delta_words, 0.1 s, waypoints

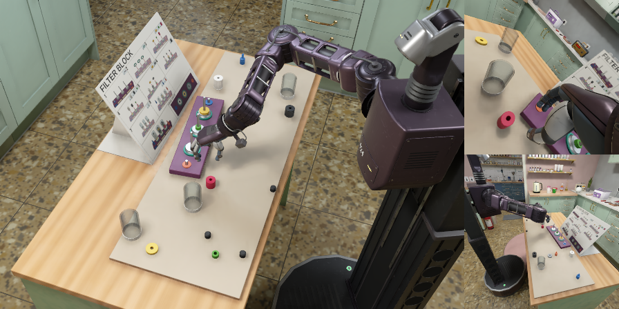R -29 1071 972, 0 100 0, -100 0 5, 39, tips 13 13 105, 20 65 106, 5 66 106, -9 34 55, -18 33 50. Base. Camera 1168, 3 74 68, 100 -4 0

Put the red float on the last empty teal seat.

R right 8 down 28 near 34 ccw 3 open 1t500500500i500500500m500500500r500500500l500500500 B500500500
